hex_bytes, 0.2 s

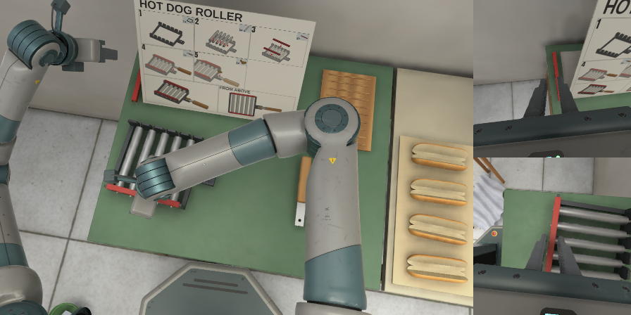R -238 1009 215, -32 94 8, 25 1 97, 24. L -324 897 543, 22 87 45, 97 -17 -15, 23. Base. Camera 1911, -1 96 30, 100 1 0

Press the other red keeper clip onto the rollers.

7F17FA7F7800800800CF2800800800800800800D1F800800800
